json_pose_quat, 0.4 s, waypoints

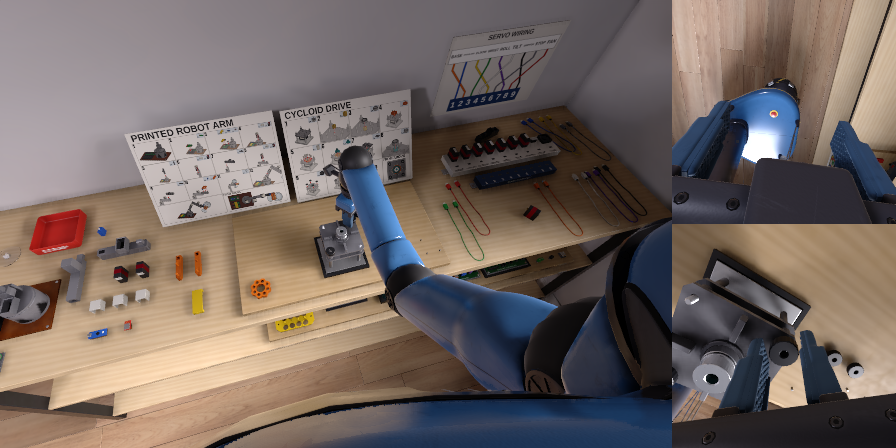R 595 -195 985, 0 0 -100, 66 -75 0, 30. L 102 547 1012, 0 1 -100, 100 -8 0, 94. Base. Head -15 57. Camera 98 -18 1758, 53 -14 -84, -26 -97 0
{"right": {"position": [0.595, -0.195, 0.985], "rotation": [0.001, 0.936, 0.353, 0.001], "gripper": 0.030}, "left": {"position": [0.102, 0.547, 1.012], "rotation": [0.003, -0.733, -0.680, -0.003], "gripper": 0.094}, "base": [0.000, 0.000, 0.000], "head": [-0.259, 0.993]}

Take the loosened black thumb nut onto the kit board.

{"right": {"position": [0.596, -0.196, 0.986], "rotation": [0.001, 0.988, 0.153, 0.001], "gripper": 0.000}, "left": {"position": [0.102, 0.547, 1.013]}}
